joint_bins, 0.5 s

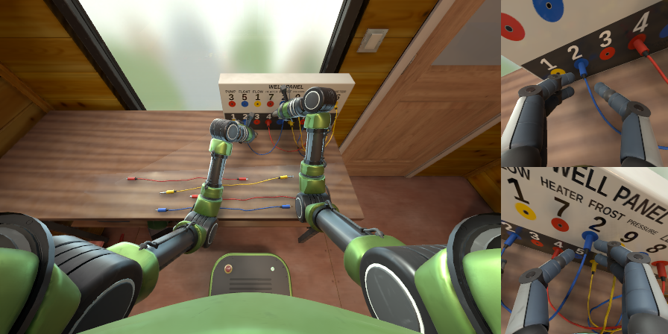R joints -2 31 112 35 -104 68, 713 -142 183, 83 0 -56, 25 -89 38, 29, tips 0 -23 146, 12 22 147, -12 23 146. L joints -17 21 109 24 -86 70, 689 24 91, 84 0 -54, -24 -89 -38, 29, tips 0 24 145, 12 -22 147, -12 -22 146. Torso joints 445. Base. Head 0 56. Camera 106 -1 638, 55 0 -83, 0 -100 0

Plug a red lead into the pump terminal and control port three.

85 99 185 65 115 195 58 128 128 128 128 128 128 128 128 128 101 111 200 79 90 188 58 128 128 128 128 128 128 128 128 128 128 128 128 128 128 128
